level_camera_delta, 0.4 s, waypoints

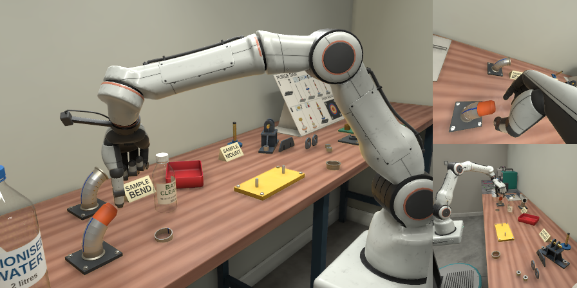R -250 383 867, -3 100 -10, -26 8 96, 34, tips 21 28 177, 21 105 178, 9 61 105, -14 57 94, -31 56 85. Base. Camera 525, -1 29 96, 100 4 0

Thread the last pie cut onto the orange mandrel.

R518501510469545496501t500500500i500499500m500501500r500499500l500500500 B500500500
